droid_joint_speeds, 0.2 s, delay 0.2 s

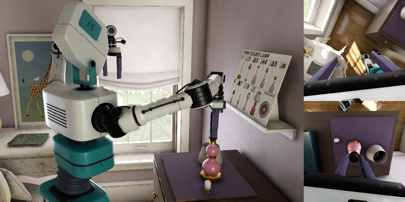R joints 121 48 -118 78 -70 91 72, 522 -352 1087, 0 0 -100, 73 68 0, 39. L joints -27 142 50 73 132 -108 25, 438 313 1296, 0 0 -100, 0 -100 0, 128. Torso joints 403. Base. Camera -514 -1009 1544, 67 70 -25, 72 -70 0

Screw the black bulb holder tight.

[-0.14, 0.04, 0.24, 0.00, -0.13, 0.09, -1.97, 0.69, 0.00, 0.00, 0.00, 0.00, 0.00, 0.00, 0.00, 0.00, 0.000, 0.000, 0.000, 0.00]
